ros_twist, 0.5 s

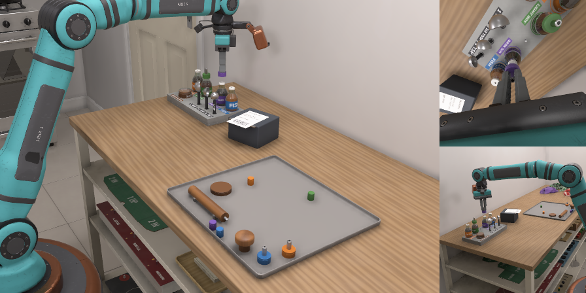R 798 341 160, 0 0 -100, 34 94 0, 9. Base. Camera 275 -1255 680, 27 86 -44, 95 -30 0

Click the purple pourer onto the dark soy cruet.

twist: {linear: {x: 0.000, y: -0.003, z: 0.001}, angular: {x: 0.00, y: 0.00, z: 0.00}}
gripper: {position: 0.000}
cmd_vel: {linear: {x: 0.000, y: 0.000}, angular: {z: 0.000}}
